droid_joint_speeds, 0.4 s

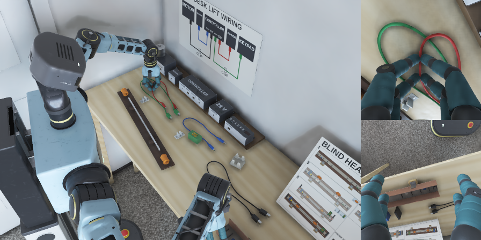R joints -20 97 24 131 97 -88 -47, 352 -322 192, 0 0 -100, 0 100 0, 112, tips 19 -66 131, 19 66 131, -19 66 131, -19 -66 131. L joints 86 70 -115 65 -78 63 -33, 456 548 16, 1 0 -100, 90 -43 1, 0, tips 19 7 132, 19 -9 132, -19 -8 132, -19 7 132. Torso joints 659. Base. Camera 110 -727 1142, 25 65 -72, 93 -36 0

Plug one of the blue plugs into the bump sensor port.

[0.02, -0.06, -0.01, 0.01, -0.03, -0.04, -0.01, 0.00, 0.000, 0.000, 0.000, 0.000, 0.000, 0.000, 0.000, 0.000, 0.000, 0.000, 0.000, 0.000, 0.35, 0.28, 0.10, 0.48, -0.27, 0.36, 0.26, 1.00, 0.000, 0.000, 0.000, 0.000, 0.000, 0.000, 0.000, 0.000, 0.000, 0.000, 0.000, 0.000, 0.001, 0.000, 0.000, 0.000]
